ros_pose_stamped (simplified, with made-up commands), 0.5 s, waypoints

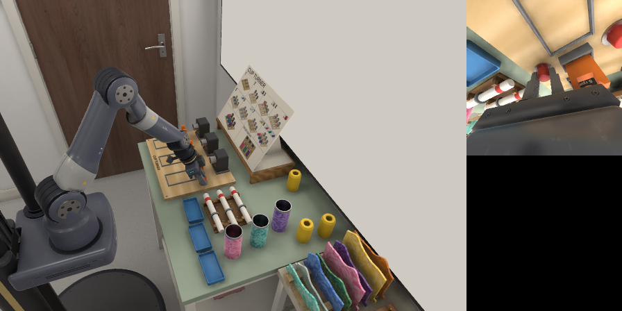R 539 133 40, 39 -10 -92, 26 96 0, 23. Base. Camera 260 -776 977, 31 70 -65, 93 -37 5
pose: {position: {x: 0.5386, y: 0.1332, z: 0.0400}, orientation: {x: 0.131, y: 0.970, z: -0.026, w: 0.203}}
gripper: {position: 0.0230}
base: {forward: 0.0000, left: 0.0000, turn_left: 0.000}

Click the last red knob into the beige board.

pose: {position: {x: 0.5376, y: 0.1332, z: 0.0269}, orientation: {x: 0.131, y: 0.970, z: -0.026, w: 0.203}}
gripper: {position: 0.0003}
base: {forward: 0.0000, left: 0.0001, turn_left: 0.000}
